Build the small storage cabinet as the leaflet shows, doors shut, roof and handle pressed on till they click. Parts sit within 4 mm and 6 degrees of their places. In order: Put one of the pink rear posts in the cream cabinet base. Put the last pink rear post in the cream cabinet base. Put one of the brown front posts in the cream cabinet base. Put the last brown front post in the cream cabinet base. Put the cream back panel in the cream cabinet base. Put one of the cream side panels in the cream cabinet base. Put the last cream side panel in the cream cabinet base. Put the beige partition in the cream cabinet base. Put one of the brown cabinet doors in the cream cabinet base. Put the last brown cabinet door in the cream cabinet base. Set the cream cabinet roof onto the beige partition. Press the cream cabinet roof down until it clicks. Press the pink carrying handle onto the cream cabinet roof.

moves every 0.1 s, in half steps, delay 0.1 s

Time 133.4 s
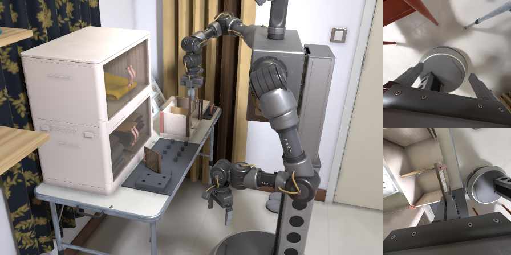C526 R503697732500600501594500466003e546602765 L532758569500600501449499586110e600693532

R500510500
R502510500
R500508500
R500508500
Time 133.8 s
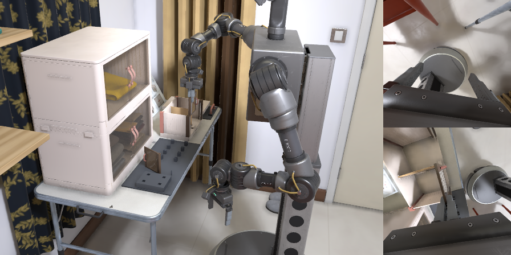C526 R503699732500600501594500466003e546603765 L532758569500600501449499586110e600693532

R500510500
R500510500
R500510500e491496494
R500508500e491496494
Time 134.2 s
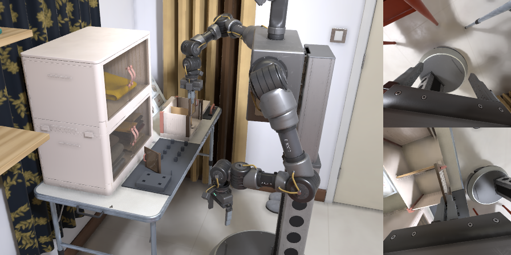C526 R503701732500600501594500466003e546604765 L532758569500600501449499586110e600693532

Re498498498
hold
hold
R500516500
R500534500
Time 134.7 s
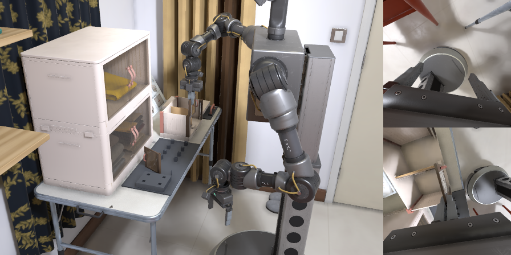C526 R503702732500600501594500466003e545603764 L532758569500600501449499586110e600693532

R500546500
R500548500
R500548500
R500548500
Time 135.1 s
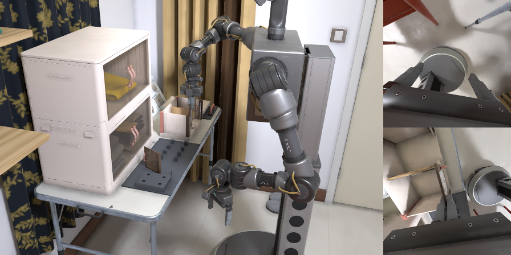C526 R503711732500600501594500466003e543608764 L532758569500600501449499586110e600693532

R500548500
R500546500
R500538500
R500528500
